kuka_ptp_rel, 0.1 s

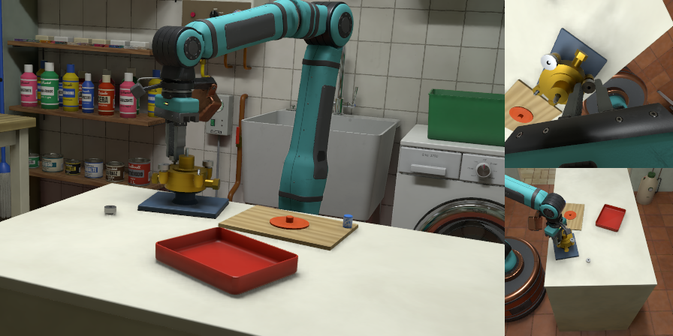R joints 7 -13 116 0 77 -167, 509 -58 107, -1 0 -100, -35 -94 0, 22. Camera 1495 763 351, -83 -52 -21, -54 84 6

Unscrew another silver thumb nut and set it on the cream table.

PTP_REL {A1 0.07, A2 -0.06, A3 -0.79, A4 0.01, A5 0.87, A6 2.38}
GRIP(0.0)
